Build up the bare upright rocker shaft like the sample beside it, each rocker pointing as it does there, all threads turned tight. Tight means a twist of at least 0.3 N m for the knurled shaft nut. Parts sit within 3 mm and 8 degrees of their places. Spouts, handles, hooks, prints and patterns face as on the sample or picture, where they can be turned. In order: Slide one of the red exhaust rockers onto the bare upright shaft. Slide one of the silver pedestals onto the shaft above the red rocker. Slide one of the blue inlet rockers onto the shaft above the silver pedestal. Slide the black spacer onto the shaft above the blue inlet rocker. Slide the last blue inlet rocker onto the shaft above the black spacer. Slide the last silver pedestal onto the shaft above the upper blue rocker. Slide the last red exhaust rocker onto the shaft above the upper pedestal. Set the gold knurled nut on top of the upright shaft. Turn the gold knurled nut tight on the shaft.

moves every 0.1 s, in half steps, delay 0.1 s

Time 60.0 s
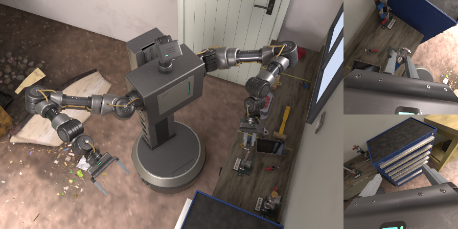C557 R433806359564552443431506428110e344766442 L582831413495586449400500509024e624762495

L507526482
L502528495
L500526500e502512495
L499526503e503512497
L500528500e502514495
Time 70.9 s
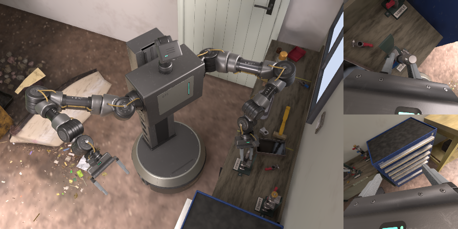C557 R433806359564552443431506428110e344767442 L584862410505586449401500490034e625781482

hold
L500486509
L500470520
L508460538503500501500
L521462558504500500516
L542478577506500499500
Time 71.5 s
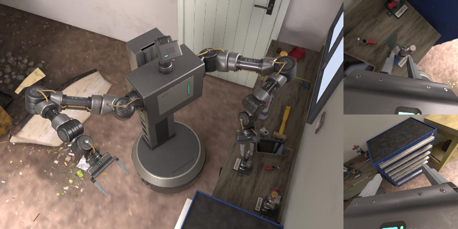C557 R433806359564552443431506428110e344767442 L585856415505586450401500490034e626777486

L558498588507498501500e532500604
L567510593505496502500e532516619
L571514593504496500500e526524626
L571516593504496500500e517530630
L570514590503494501500
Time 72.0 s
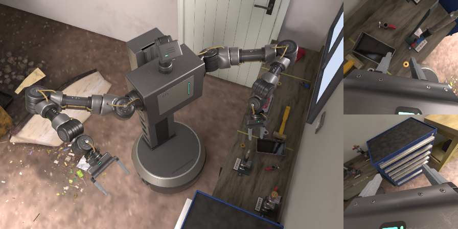C557 R433806359564552443431506428110e344767442 L599856436505588453401500488050e633778513

L570516591503494501500
L572516591502494499500
L572518591502492499500
L572516591502492499500
L571516593503492501500
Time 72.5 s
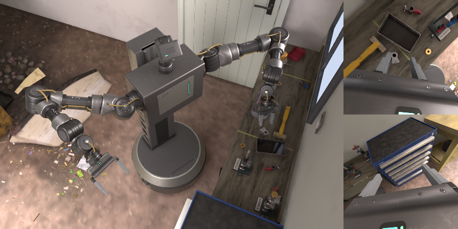C557 R433806359564552443431506428110e344767442 L619861462508589455402499482050e631788548

L572514591502492499500
L571514589502492499500
L573514593502490499500
L570514591502490499500
L572514591502490499500e457534556
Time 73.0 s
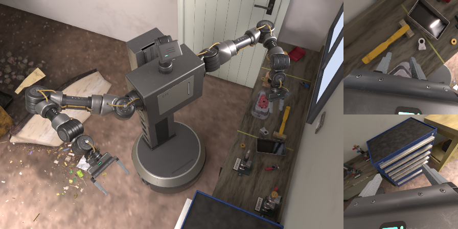C557 R433806359564552443431506428110e344767442 L636864484511590457403499475050e620798574

L572514591503490501500
L571512589501490502500
L570512591502490499500
L573512593502488499500
L571510589502488499500e483510516
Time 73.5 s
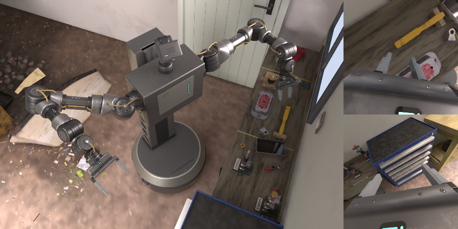C557 R433806359564552443431506428110e344767442 L656868510514590459406499466050e610804586

L572512591502488499500e490506511
L574510590502488499500e495500504
L572512591502486499500e504494498
L573510588502486499500e510494489
L573512588502486499500
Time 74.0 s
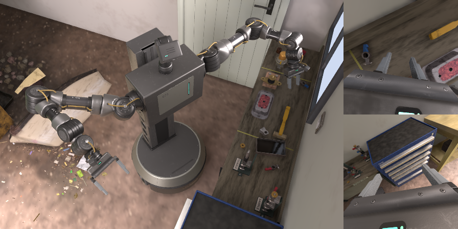C557 R433806359564552443431505428110e344767442 L675871534518590461410499456050e608805588

L574510584502486499500
L568512575502486499500
L552512554502490499500
L535512531502494499500
L521508513
